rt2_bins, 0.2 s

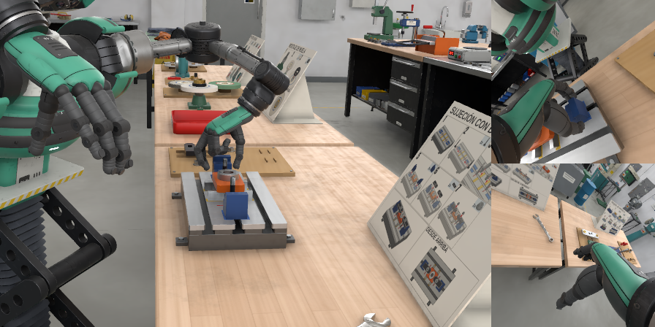R 467 -401 257, 0 1 -100, 100 0 0, 96, tips 15 -12 123, 21 106 124, 4 106 125, -13 107 122, -28 104 102. L 367 239 70, 1 -1 -100, 86 50 0, 52, tips 15 -13 125, 23 -81 126, 6 -81 125, -10 -41 66, -22 -40 59. Base. Camera 880 -943 437, -34 90 -27, 93 37 4

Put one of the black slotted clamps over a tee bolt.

0 128 128 128 128 128 128 0 128 128 128 128 128 128 128 128 128 128 128 128 128 128 128 128 129 128 128 128 128 116 128 128 128 128 128 128 128 128 128 128 128 128 128 128 128 128 128 128
